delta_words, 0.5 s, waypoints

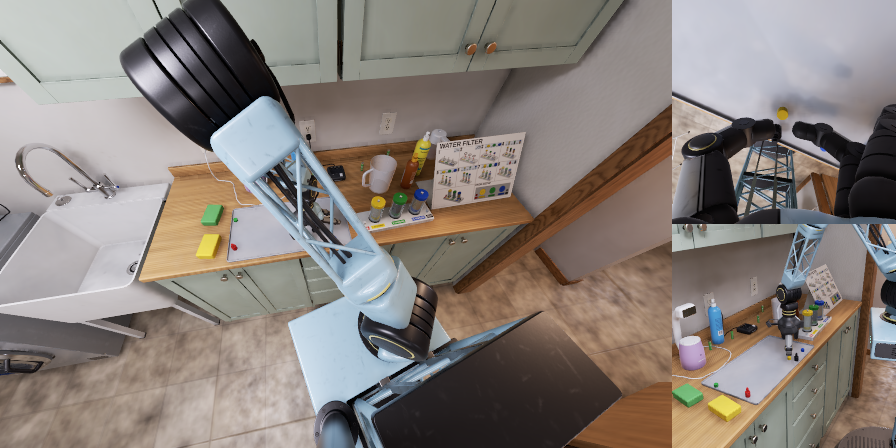R -108 785 514, 0 100 1, 80 -1 59, 20, tips 0 -23 158, 30 124 158, 0 21 160, -30 124 157. Camera 1732, 0 81 58, 100 0 0

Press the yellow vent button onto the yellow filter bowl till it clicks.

R left 1 down 31 near 1 open 1t500500500i500501499m500500500r500500500
